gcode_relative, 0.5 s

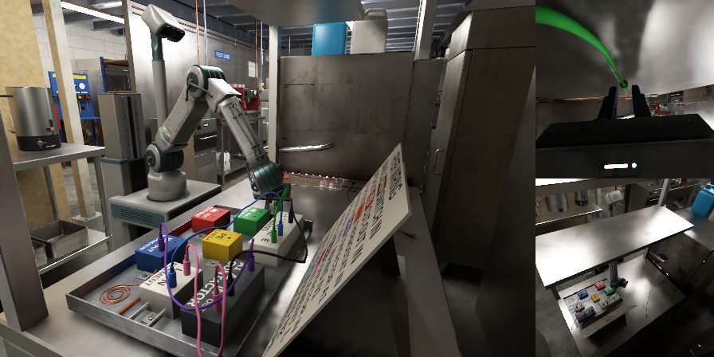R 521 3 22, -21 79 -58, -96 -27 -1, 22. Base. Camera 865 -839 356, -39 88 -28, 91 41 1

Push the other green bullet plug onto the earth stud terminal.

G91 G1 X-1.1 Y3.3 Z-8.3 A0.1 B0.0 C0.2 S0.0
